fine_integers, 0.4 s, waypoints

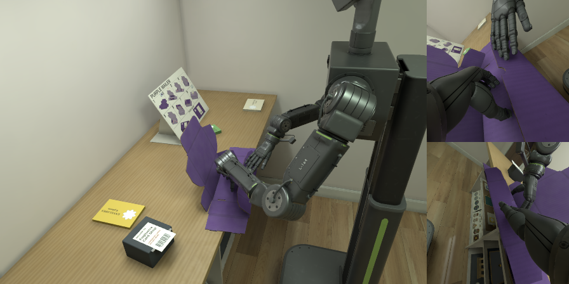R 333 -89 819, 2 3 -100, 56 83 3, 25, tips 47 87 63, 22 121 81, 4 130 85, -10 123 80, -34 103 71. L 438 41 814, 0 0 -100, -25 97 0, 58, tips 12 -5 105, 17 -75 105, 4 -75 104, -10 -76 102, -23 -77 91. Base. Camera 145 979 1629, 31 -79 -53, -94 -32 -7
33309,-8874,81944,9110,29897,496,2544,4698,8719,6254,2241,12095,8124,374,12951,8509,-973,12293,7986,-3394,10327,7100,43796,4094,81442,-3966,31139,21,5787,1192,-454,10456,1685,-7503,10507,350,-7501,10446,-1037,-7618,10239,-2308,-7730,9090,0,0,0

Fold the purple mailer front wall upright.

33424,-8852,80837,9272,29957,293,2491,4663,8694,6251,2235,12093,8126,374,12851,8510,-1841,12357,7987,-3361,10305,7124,43607,4202,80739,-3915,31196,27,5841,1222,-472,10504,1754,-7499,10521,363,-7452,10558,-1040,-7600,10240,-2274,-7770,9079,1,20,2
